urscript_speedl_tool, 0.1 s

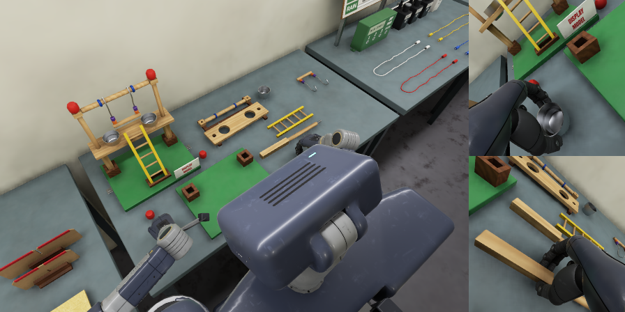R 273 931 672, 0 100 0, -59 0 81, 22, tips 15 28 124, 24 65 125, 6 66 125, -10 40 66, -22 39 60. L -208 911 348, 0 100 0, 61 0 -79, 55, tips 15 -11 124, 23 -81 125, 7 -81 125, -10 -40 66, -21 -39 60. Base. Camera 951, 0 81 59, 100 1 0

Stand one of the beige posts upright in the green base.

speedl(in_tool([0.000, 0.000, 0.000, 0.00, 0.00, 0.00]), a=5) # right
rq_move(216) # right
set_thumb([0.000, 0.000, 0.000]) # right
set_index([0.000, 0.000, 0.000]) # right
set_middle([0.000, 0.000, 0.000]) # right
set_ring([0.000, 0.000, 0.000]) # right
set_little([0.000, 0.000, 0.000]) # right
speedl(in_tool([0.000, 0.000, 0.000, 0.00, 0.00, 0.00]), a=5) # left
rq_move(151) # left
set_thumb([0.000, 0.000, 0.000]) # left
set_index([0.006, -0.026, 0.001]) # left
set_middle([0.002, -0.017, 0.001]) # left
set_ring([0.000, 0.000, 0.000]) # left
set_little([0.000, 0.000, 0.000]) # left
set_base([0.000, 0.000, 0.00])
